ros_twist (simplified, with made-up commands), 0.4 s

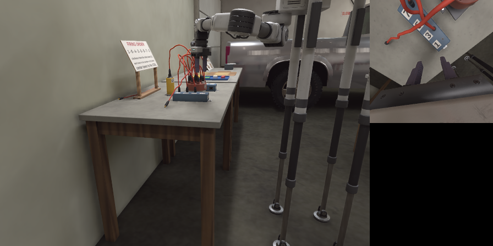R 608 28 982, 3 -2 -100, -53 -85 0, 44. Base. Camera 350 1302 1102, 26 -92 -31, -97 -26 -3

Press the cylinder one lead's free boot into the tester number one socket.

twist: {linear: {x: 0.118, y: 0.224, z: -0.079}, angular: {x: 0.12, y: 0.09, z: -1.31}}
gripper: {position: 0.044}
cmd_vel: {linear: {x: 0.000, y: 0.000}, angular: {z: 0.000}}
